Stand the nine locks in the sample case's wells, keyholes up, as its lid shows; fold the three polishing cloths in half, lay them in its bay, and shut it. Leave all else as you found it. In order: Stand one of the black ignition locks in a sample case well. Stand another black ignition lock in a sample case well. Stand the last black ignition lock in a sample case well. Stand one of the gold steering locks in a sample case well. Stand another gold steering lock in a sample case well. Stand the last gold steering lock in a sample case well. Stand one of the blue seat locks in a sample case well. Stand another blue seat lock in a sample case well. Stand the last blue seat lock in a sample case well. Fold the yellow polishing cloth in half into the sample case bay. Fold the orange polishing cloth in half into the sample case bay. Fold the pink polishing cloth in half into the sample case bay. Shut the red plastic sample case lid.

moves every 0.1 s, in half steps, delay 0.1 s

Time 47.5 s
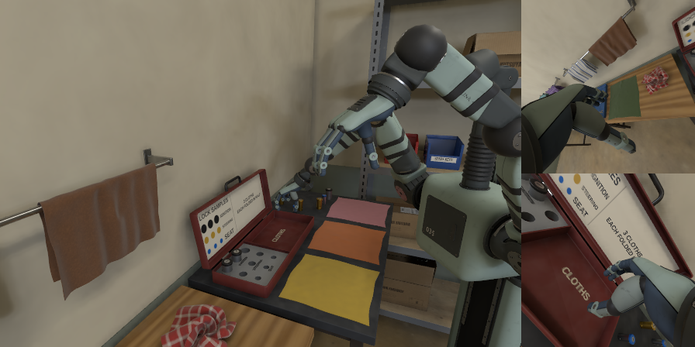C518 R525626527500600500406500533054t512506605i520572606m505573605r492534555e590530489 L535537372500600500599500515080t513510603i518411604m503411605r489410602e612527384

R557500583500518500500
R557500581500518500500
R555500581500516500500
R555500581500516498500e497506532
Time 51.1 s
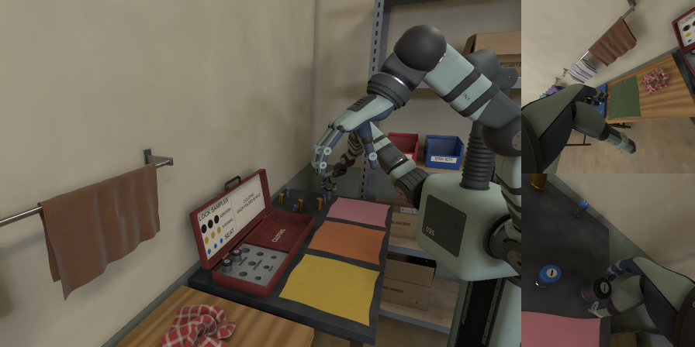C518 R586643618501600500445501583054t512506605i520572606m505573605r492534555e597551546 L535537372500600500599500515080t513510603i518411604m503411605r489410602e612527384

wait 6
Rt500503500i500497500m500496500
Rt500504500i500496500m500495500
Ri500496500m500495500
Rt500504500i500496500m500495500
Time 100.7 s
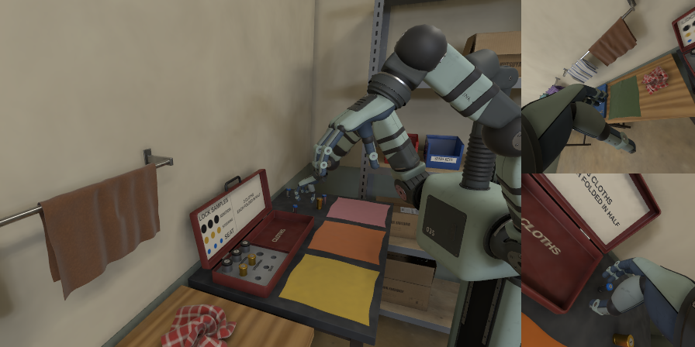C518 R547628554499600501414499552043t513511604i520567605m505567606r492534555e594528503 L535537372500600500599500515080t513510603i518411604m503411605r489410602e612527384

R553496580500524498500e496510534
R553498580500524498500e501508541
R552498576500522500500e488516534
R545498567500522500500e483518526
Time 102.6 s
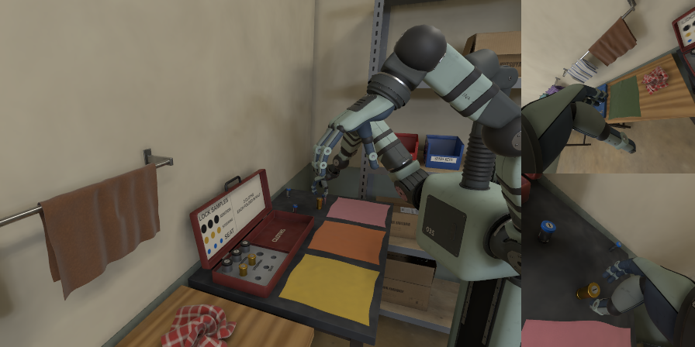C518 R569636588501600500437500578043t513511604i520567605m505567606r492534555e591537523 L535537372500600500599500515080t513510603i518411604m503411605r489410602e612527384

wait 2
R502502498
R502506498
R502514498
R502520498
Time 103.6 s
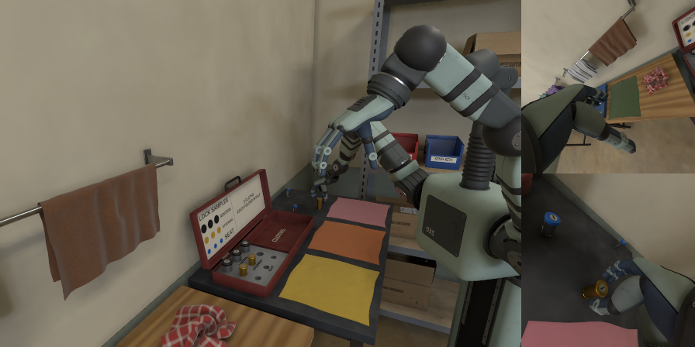C518 R568642588501600500437501578043t513511604i520567605m505567606r492534555e589540527 L535537372500600500599500515080t513510603i518411604m503411605r489410602e612527384

hold
hold
hold
Rt500504500i500496500m500496500
Rt500506500i500495500m500495500
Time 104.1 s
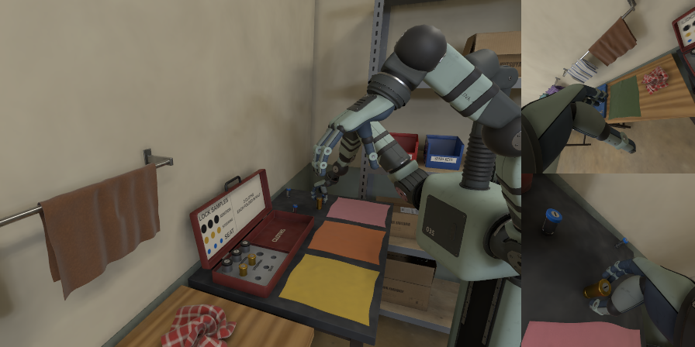C518 R568643588501600500437500578043t513511604i520567605m505567606r492534555e588541527 L535537372500600500599500515080t513510603i518411604m503411605r489410602e612527384

Ri500495500m500495500
Rt500504500i500495500m500495500
Rt500504500i500494500m500494500
Ri500494500m500494500
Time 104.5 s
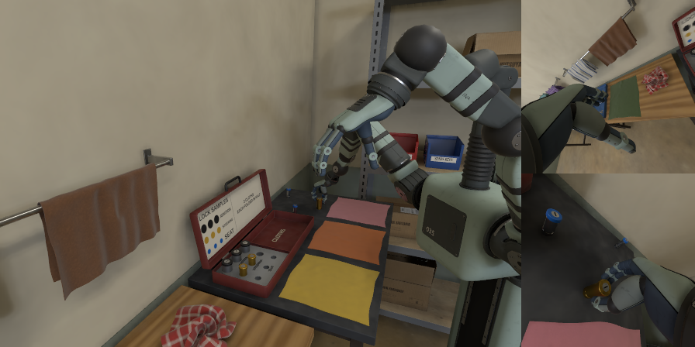C518 R568643588501600500437500578031t513517604i520561606m505561606r492534555e588541527 L535537372500600500599500515080t513510603i518411604m503411605r489410602e612527384

Rt500504500i500494500m500494500
Rt500504500i500494500m500494500
Rt500504500i500494500m500494500
Rt500499500i500499500m500494500
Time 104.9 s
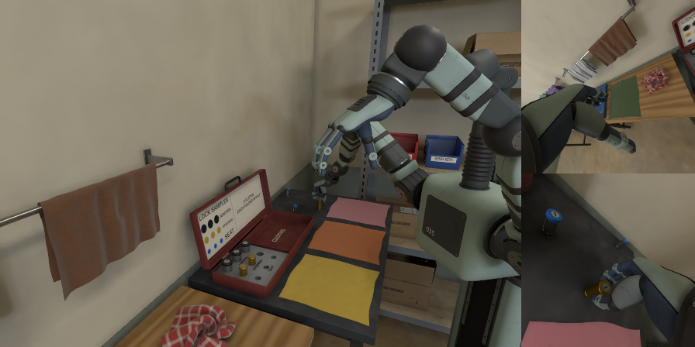C518 R568643588501600500437500578021t513521604i520554606m505554606r492534555e588541527 L535537372500600500599500515080t513510603i518411604m503411605r489410602e612527384

Rt500503499i499497499m500498499
Rt501509498i499496498m500497498r500500499
Rt501513497i499494498m500497497r500500497
Rt501510498i499496499m500497498
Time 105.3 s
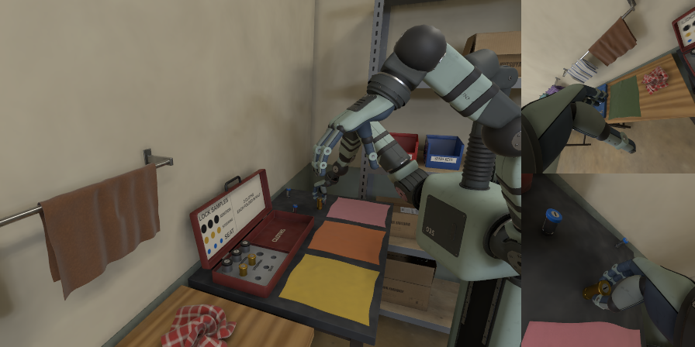C518 R568643588501600500437500578019t513521604i520553605m505552605r492534555e588541527 L535537372500600500599500515080t513510603i518411604m503411605r489410602e612527384

R502498498t500509498i499495499m500496498
Rr500500498
Ri499494498r500500498
Rt501510498r500500498
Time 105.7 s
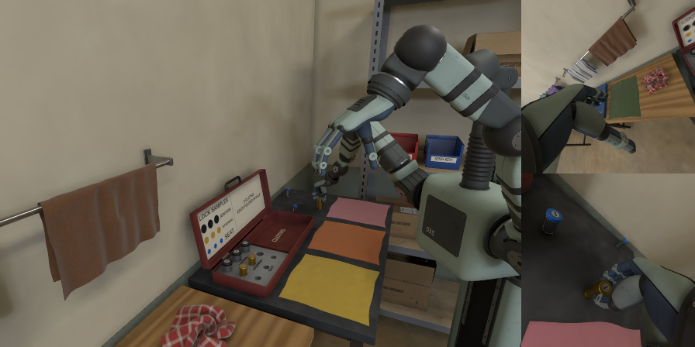C518 R568644588501600500437500578018t512522604i520553606m505553605r492534552e588541527 L535537372500600500599500515080t513510603i518411604m503411605r489410602e612527384

Rm500495498r500500498
R502494498r500500498
R502486498r500500498
R502472498t501511497i499494498r500501498
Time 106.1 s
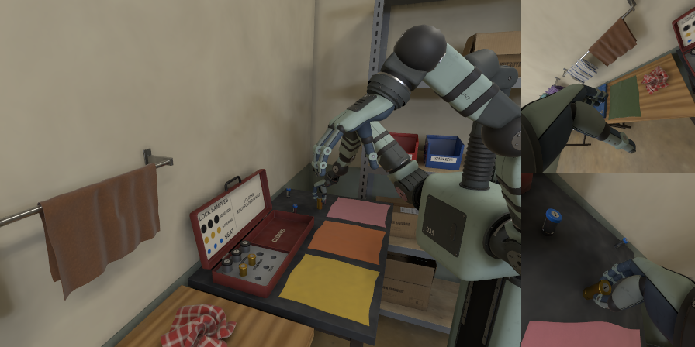C518 R568643588501600500437501578018t512522604i520553605m505552605r492534549e588541527 L535537372500600500599500515080t513510603i518411604m503411605r489410602e612527384

R502456498
R502438498
R502424498t502512497i499493498m500494498r500501499
R493430483500496500500
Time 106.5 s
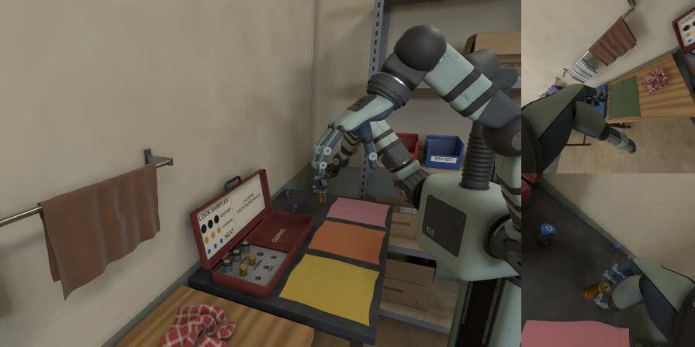C518 R568632588500600500437500578018t512522604i520553605m505553605r492535548e591536522 L535537372500600500599500515080t513510603i518411604m503411605r489410602e612527384

R477450457500488500500
R460472436500480500500
R449486422500476500500
R448494416500476502500
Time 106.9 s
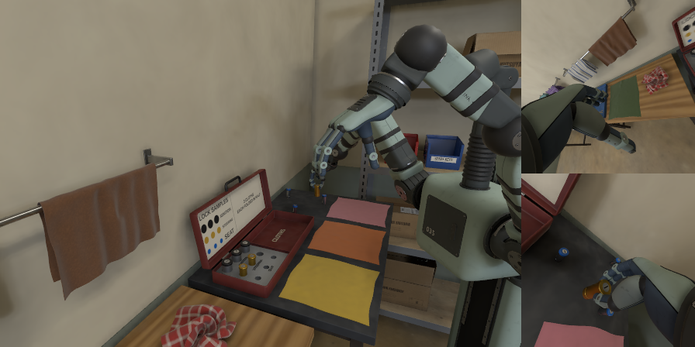C518 R562623577500600500429500570018t513522604i520553605m505552605r492536547e593530512 L535537372500600500599500515080t513510603i518411604m503411605r489410602e612527384

R448496414500474502500
R448496414500474502500
R448496416500476500500
R446496416500476500500
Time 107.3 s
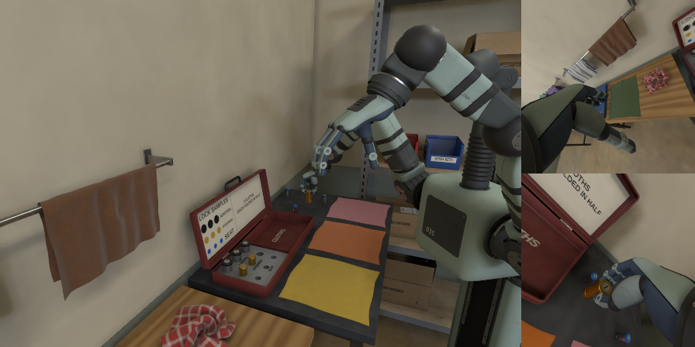C518 R549623559499600500417500555018t513522604i520553605m506552605r492536547e592529501 L535537372500600500599500515080t513510603i518411604m503411605r489410602e612527384

R446496414500474502500e486508451
R448496416500474502500
R448496416500474502500
R448496416500476502500
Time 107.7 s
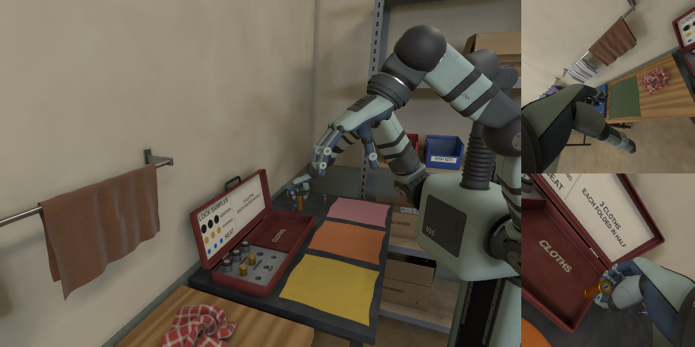C518 R536622540499600500408499538018t513522604i520553605m506552605r492536547e589530489 L534537372500600500599500515080t513510603i518411604m503411605r489410602e612527384

R448496416500476502500
R446496416500474500500
R448496416500474500500
R448496416500474502500
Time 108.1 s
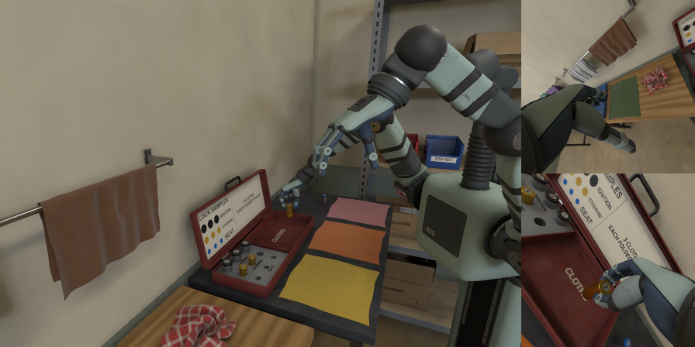C518 R524622521499600500402499519018t513522604i520553605m506552605r492536547e588532480 L535537371500600500599500515080t513510603i518411604m503411605r489410602e612527384

R447496418498476502500
R447496418498476502500
R447496418500474502500e489510496
R449496420500476502500e486512498
